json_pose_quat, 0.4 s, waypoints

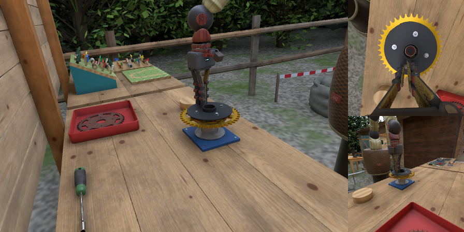R 709 76 129, 0 0 -100, 72 70 0, 7. Base. Camera 715 882 435, 12 -90 -41, -99 -10 -8
{"arm": {"position": [0.709, 0.076, 0.129], "rotation": [0.000, 0.388, 0.922, -0.002], "gripper": 0.007}, "base": [0.000, 0.000, 0.000]}

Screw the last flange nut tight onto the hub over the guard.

{"arm": {"position": [0.710, 0.077, 0.129], "rotation": [0.003, 0.433, 0.901, 0.002], "gripper": 0.000}}
